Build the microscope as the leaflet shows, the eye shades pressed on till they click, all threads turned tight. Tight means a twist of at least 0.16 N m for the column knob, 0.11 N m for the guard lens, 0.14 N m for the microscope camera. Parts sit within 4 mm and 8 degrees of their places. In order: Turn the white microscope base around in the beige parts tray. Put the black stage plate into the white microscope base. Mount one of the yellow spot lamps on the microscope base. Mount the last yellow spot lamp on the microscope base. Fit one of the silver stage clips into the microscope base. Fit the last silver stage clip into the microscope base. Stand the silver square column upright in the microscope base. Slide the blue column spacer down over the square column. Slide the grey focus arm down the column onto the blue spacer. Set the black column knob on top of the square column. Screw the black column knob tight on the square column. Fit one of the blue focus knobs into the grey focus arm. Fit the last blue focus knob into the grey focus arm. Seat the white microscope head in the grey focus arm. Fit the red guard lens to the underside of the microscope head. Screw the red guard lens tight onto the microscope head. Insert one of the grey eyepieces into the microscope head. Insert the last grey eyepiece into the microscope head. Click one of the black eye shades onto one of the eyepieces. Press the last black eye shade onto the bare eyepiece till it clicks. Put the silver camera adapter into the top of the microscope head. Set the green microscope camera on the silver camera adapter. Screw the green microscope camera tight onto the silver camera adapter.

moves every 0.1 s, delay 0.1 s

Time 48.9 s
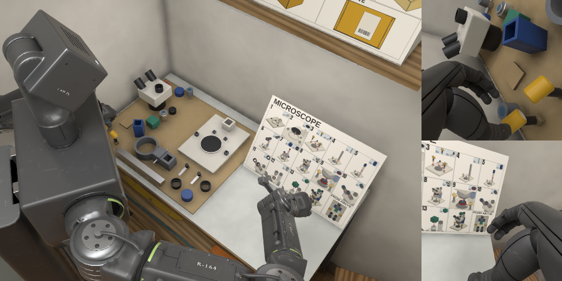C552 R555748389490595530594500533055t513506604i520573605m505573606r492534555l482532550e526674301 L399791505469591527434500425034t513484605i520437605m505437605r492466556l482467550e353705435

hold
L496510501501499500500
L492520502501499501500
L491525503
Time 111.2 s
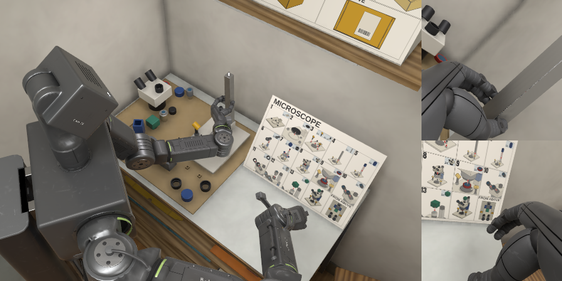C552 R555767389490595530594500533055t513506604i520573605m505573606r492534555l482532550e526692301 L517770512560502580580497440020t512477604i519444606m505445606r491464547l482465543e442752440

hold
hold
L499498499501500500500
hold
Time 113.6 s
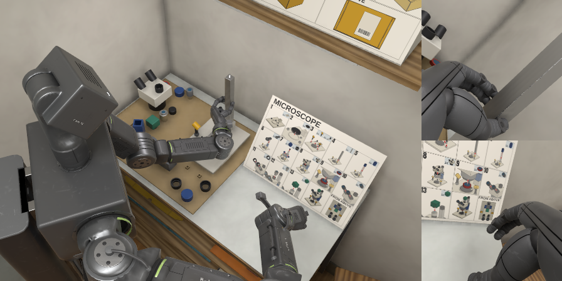C552 R555767389490595530594500533055t513506604i520573605m505573606r492534555l482532550e526692301 L517772512560499580580504440020t513477604i520444605m505445605r491464547l482465543e443752441

L499504499
L498504499
L498504499
L499498500t501481494
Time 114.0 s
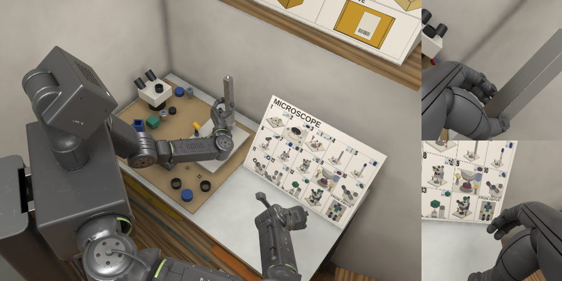C552 R555767389490595530594500533055t513506604i520573605m505573606r492534555l482532550e526692301 L516773512560499580580504440020t515477604i520443605m506445605r491464547l482465543e444751441

hold
hold
hold
Lt500482494
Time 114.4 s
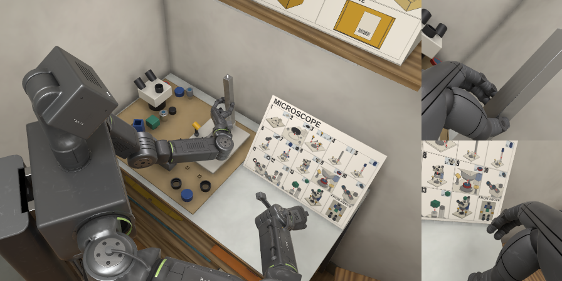C552 R555767389490595530594500533055t513506604i520573605m505573606r492534555l482532550e526692301 L517773512560500580580504440020t515477604i520443605m506445605r491464547l482465543e444751441

hold
R498499500
R488505507501497497500 L499498499
R475512517502493494500
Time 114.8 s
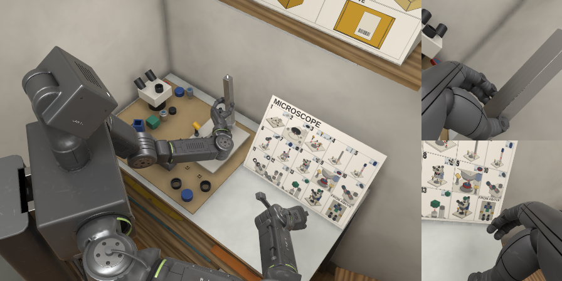C552 R555767389490595530594500533055t513506604i520573605m505573606r492534555l482532550e526692301 L517773512560499580580504440020t514477604i520443605m506445605r491464547l482465543e444751441

R460519527503489488500 L499497499
R451523534504486484500e495540520 L498496499
R445525538506485480500e492545524 L498495500t500482494
R444526538507485478500e488548528 L498495500
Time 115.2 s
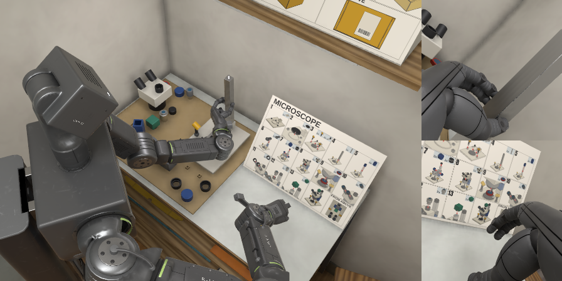C552 R543773399500595532588486545055t513506604i520573605m505573606r492534555l482532550e525701305 L517773512560500580580504440020t513477604i520443605m506445605r491464547l482465543e443752441

R443526538507485476500e484551531 L499495500
R443526538507486475500e480550534 L499494499
R442525539507487474500e475549539 L499494499
R443525539507488474500e471546542 L499494499
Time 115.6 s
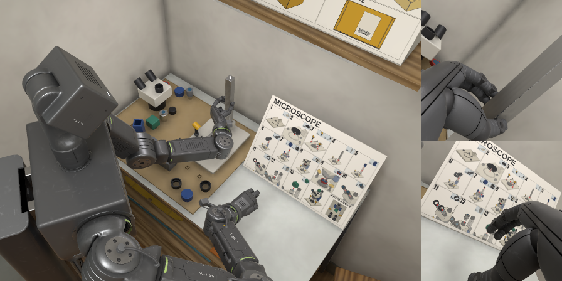C552 R524783412519590540572459557055t513506604i520573605m505573606r492534555l482532550e520717315 L516771512560500580580504440020t511477604i520444605m506445605r491464547l482465543e443752441

R444524537506490476500e467543543
R447523536505492478500e460543537 L499497499
R455519530504495483500e458540527
R464515523502497488500e461533518
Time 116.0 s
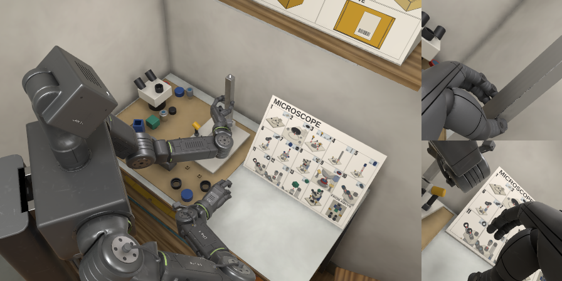C552 R506791426538579548550438561055t513506604i520573605m505573606r492534555l482532550e509733329 L516771512560500580580504440020t511477604i520444605m506445605r491464547l482465543e443752441

R478509513501499493500e474521510
hold
hold
Lt503481494
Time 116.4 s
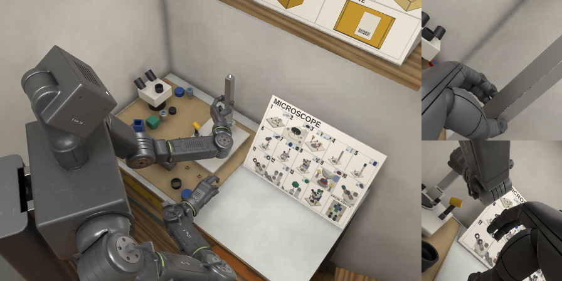C552 R499794431544575550544434561055t513506604i520573605m505573606r492534555l482532550e499742334 L516770512560499580580504440020t511477604i520444605m506445605r491464547l482465543e443752441

hold
hold
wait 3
L499499499499500500500
hold
